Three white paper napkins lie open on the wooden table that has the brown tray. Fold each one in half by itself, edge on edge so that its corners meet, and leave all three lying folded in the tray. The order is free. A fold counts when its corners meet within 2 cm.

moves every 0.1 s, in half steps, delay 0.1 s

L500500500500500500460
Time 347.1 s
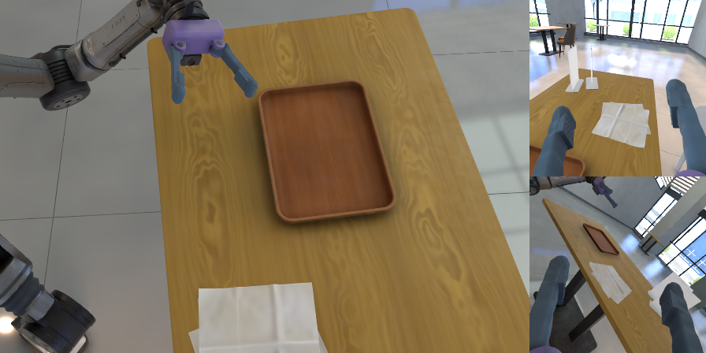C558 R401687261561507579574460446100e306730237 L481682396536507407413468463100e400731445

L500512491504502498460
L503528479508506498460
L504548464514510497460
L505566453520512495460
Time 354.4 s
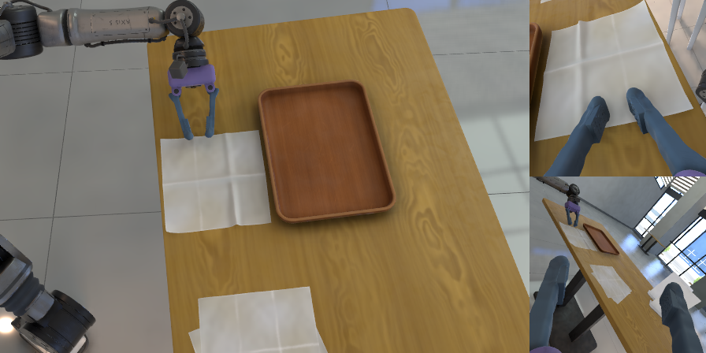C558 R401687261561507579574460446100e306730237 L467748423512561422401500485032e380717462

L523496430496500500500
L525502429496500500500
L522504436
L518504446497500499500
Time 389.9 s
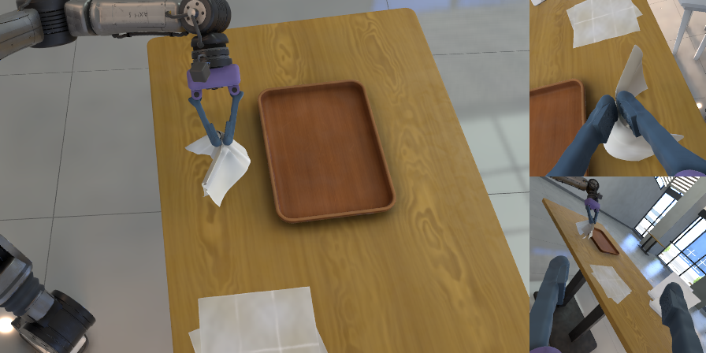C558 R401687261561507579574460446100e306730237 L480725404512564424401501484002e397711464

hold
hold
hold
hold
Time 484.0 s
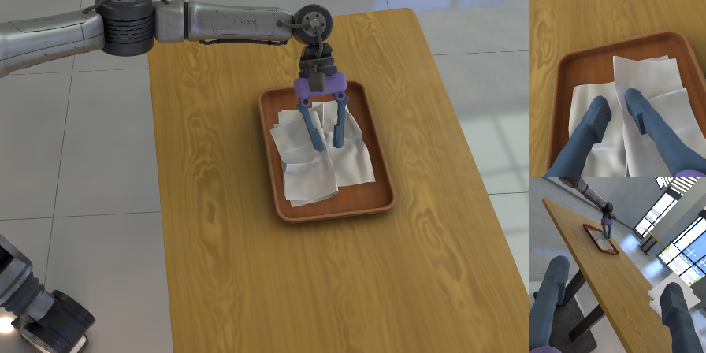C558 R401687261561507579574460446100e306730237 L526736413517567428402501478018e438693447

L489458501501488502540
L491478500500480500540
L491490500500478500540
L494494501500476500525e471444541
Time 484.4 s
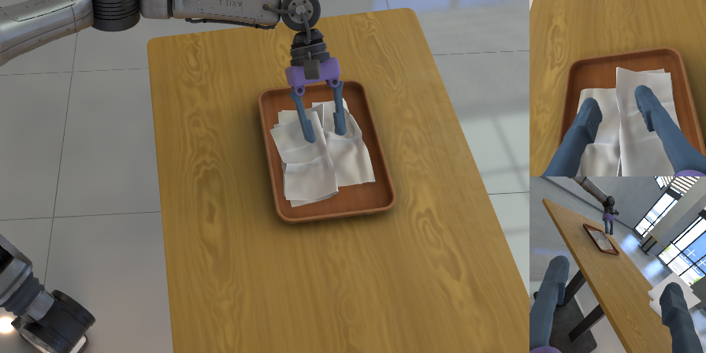C558 R401687261561507579574460447100e306730237 L525730413524568430405500468053e433688455

L494498496501476502500
L492502493499478503500e475490521
L492502497499478503500e470532517
L493502508501478502500
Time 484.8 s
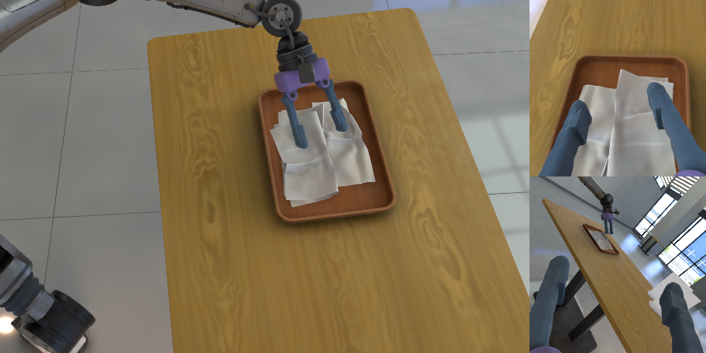C558 R401687261561507579574460446100e306730237 L523730412536568437414499450064e425682463

L491498504503474501500
L489500501503468501500
L487502500501466502500
L487502500501464502500
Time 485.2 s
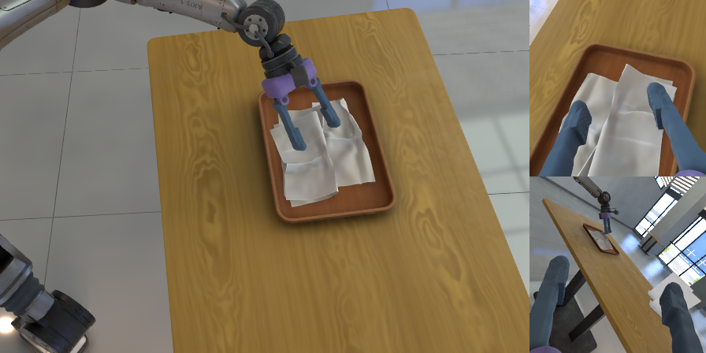C558 R401687261561507579574460447100e306730237 L520730413549570447427499431064e418685467

L485502501501464502500
L485502501501466502500
L485502501501466502500
L485502501501464502500
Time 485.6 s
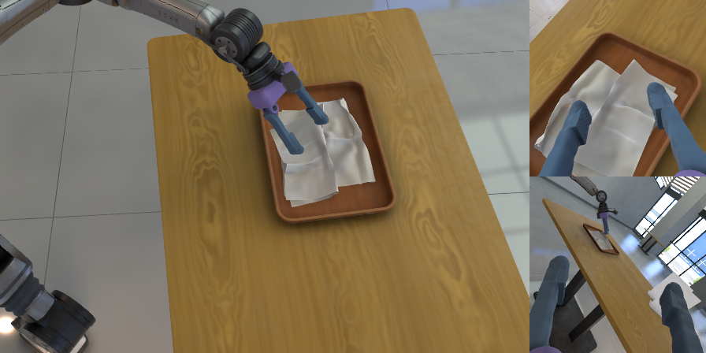C558 R401687261561507579574460447100e306730237 L517730413560571463448499415064e412686469

L485502501501464502500
L485504501501466502500
L485504501501464502500
L485502501502464504500e509498496
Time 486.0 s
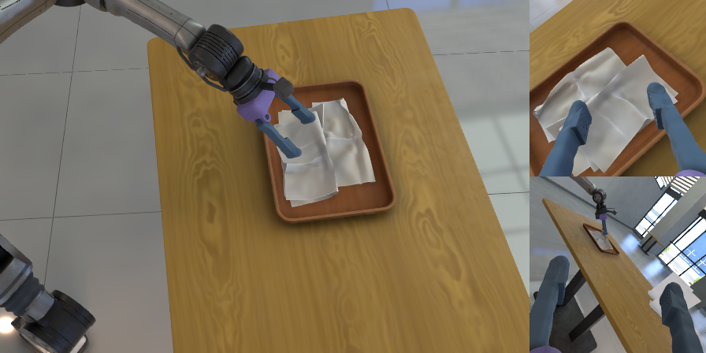C558 R401687261561507579574460446100e306730237 L513731413567572481473500404064e411688469

L485500501502466504500e512492496
L485500501501468502500e513492496
L487502502500474500500
L491502500500482500500
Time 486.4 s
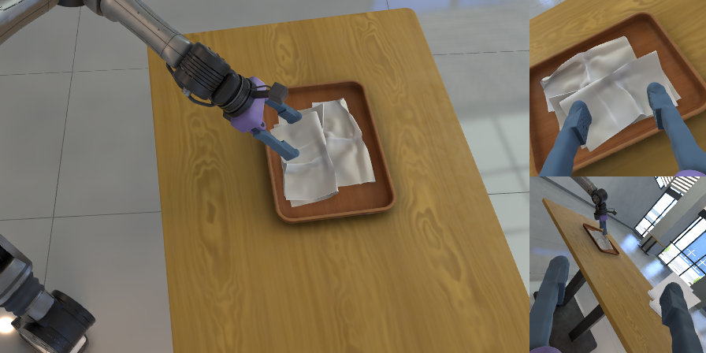C558 R401687261561507579574460446100e306730237 L510731413569573498496500400064e413687469

L496500500501490502500
hold
hold
L504518498500498500506
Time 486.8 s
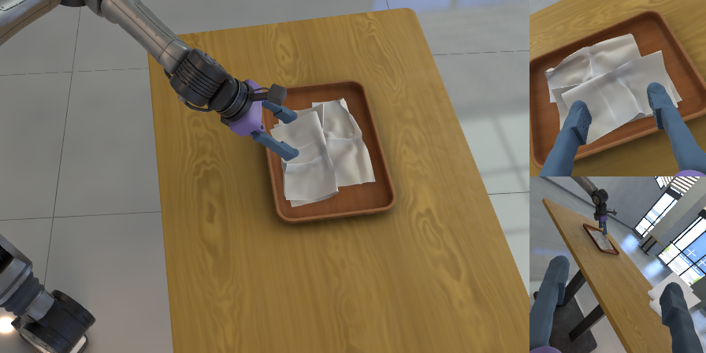C558 R401687261561507579574460446100e306730237 L510731413568573501501500400064e414686468

L506536495
L509546491499496503500
L508548494499496503500
L507540496e527468491
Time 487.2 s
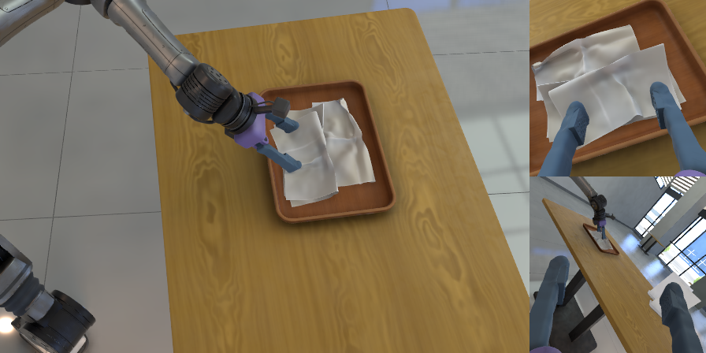C558 R401687261561507579574460446100e306730237 L511739412567574503503500400070e418684467

L504532498500498500500e524472490
L501526497
L501522497
L502522499
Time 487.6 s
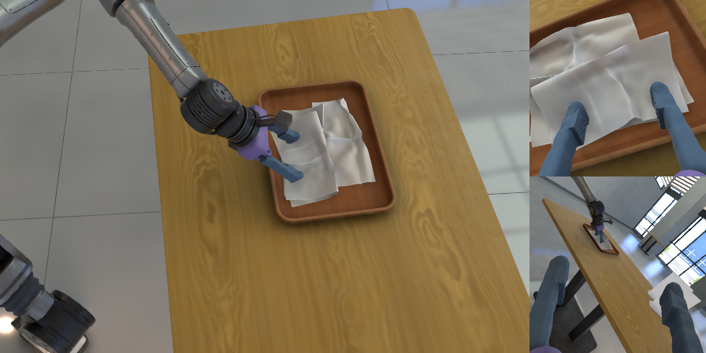C558 R401687261561507579574460446100e306730237 L512746411567574504505500400070e423678465

L500520500
hold
L500502500
hold
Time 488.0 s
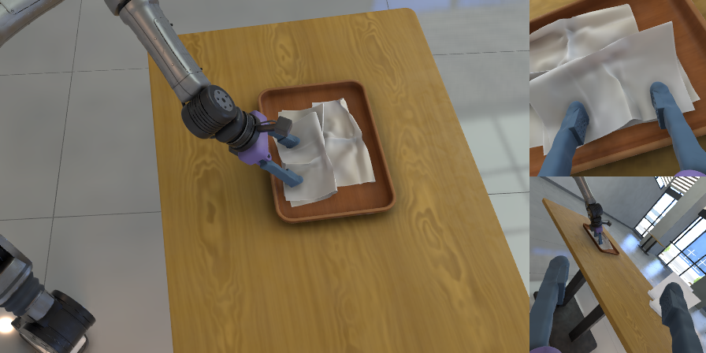C558 R401687261561507579574460446100e306730237 L512749411567574503505500400070e426675463

hold
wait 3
L500502500
L500504500
L500504500500500500510
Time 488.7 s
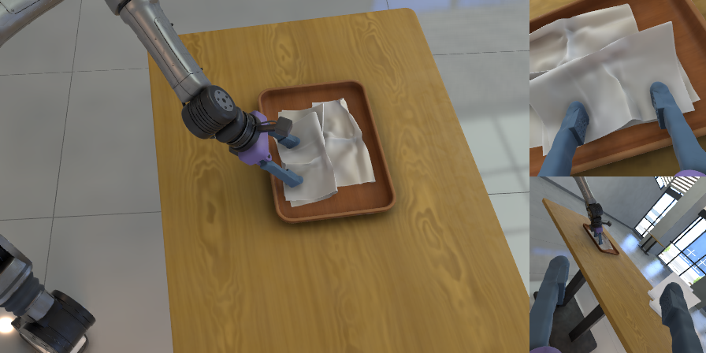C558 R401687261561507579574460446100e306730237 L512750411567574503505500400070e427674463

L500506500
L500506500
L500506500
L498506501501500502510
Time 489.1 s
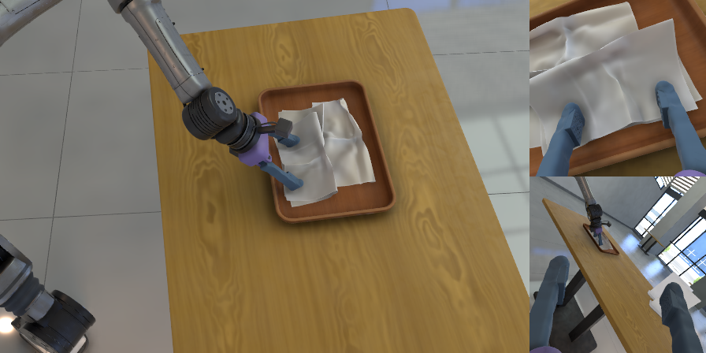C558 R401687261561507579574460446100e306730237 L512750411568574503505500400080e428671462

L498506501
hold
L498504501
L498504501500500500510
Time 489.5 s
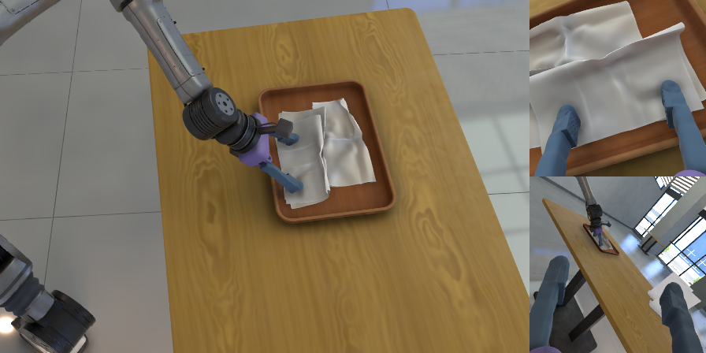C558 R401687261561507579574460446100e306730237 L512750411567574503505500400090e429670461

hold
hold
L498504501
hold
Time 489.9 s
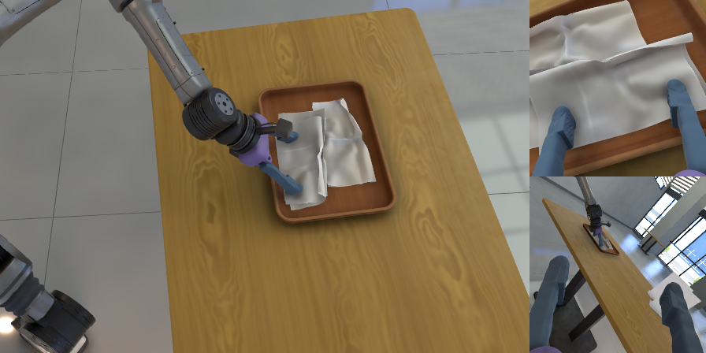C558 R401687261561507579574460446100e306730237 L512751411568574503505500400100e429670462

hold
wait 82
L500484500
L498464501
L498448501
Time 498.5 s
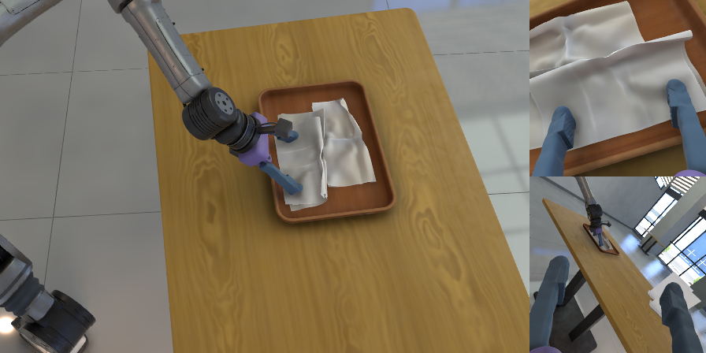C558 R401687261561507579574460446100e306730237 L512748411567574503505500400100e424679464

L491440500
L477440498501502497500
L462446499499504494500
L445450501500504491500
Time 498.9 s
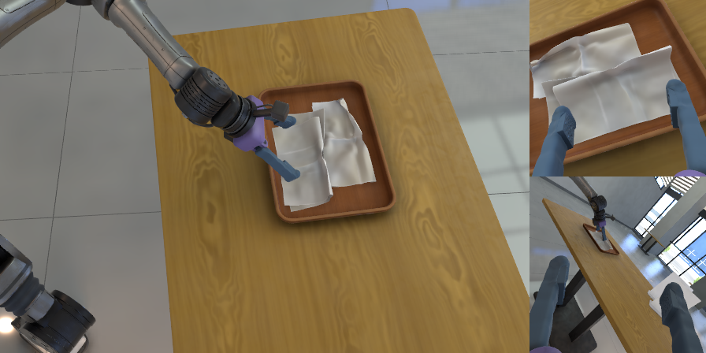C558 R401687261561507579574460447100e306730237 L508735411568573502503500400100e414688468

L434454502501504488500
L431458501501506488500
L435462499500506491500e434526511
L447470497501504493500e449514510
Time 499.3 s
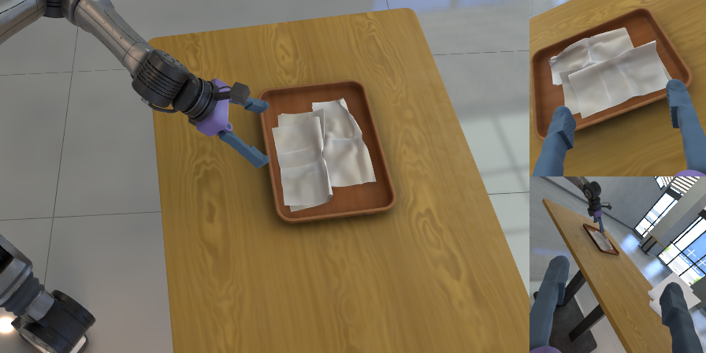C558 R401687261561507579574460447100e306730237 L494725411574567499499500400100e398697471

L463478498501502493500e464510504
L481490498
hold
L500500500
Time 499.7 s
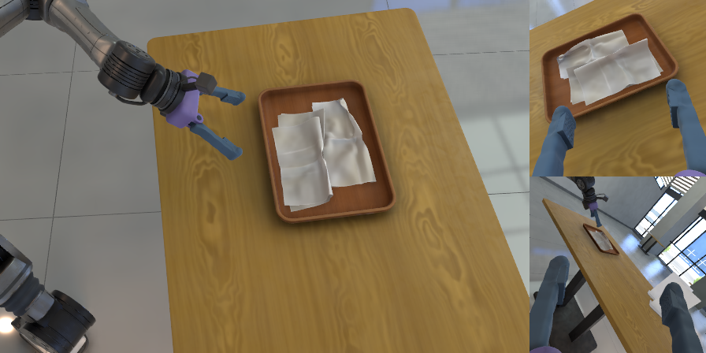C558 R401687261561507579574460446100e306730237 L487721411576565499498501400100e393699472

hold
hold
hold
hold
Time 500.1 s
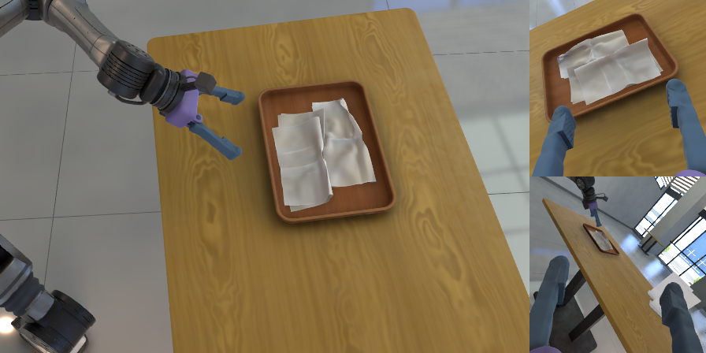C558 R401687261561507579574460446100e306730237 L487721411576565499498501400100e393699472

hold
hold
hold
hold
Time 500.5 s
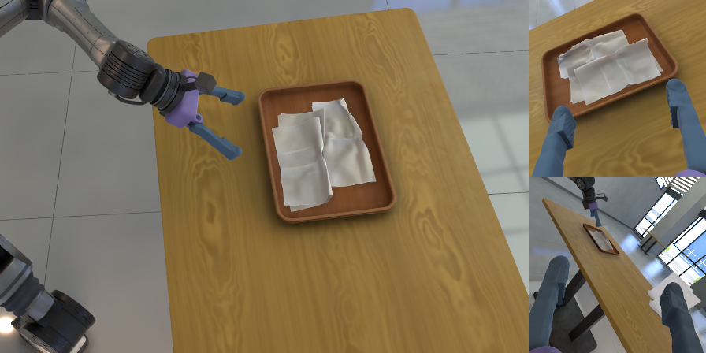C558 R401687261561507579574460446100e306730237 L487721411576565499498501400100e393699472

done
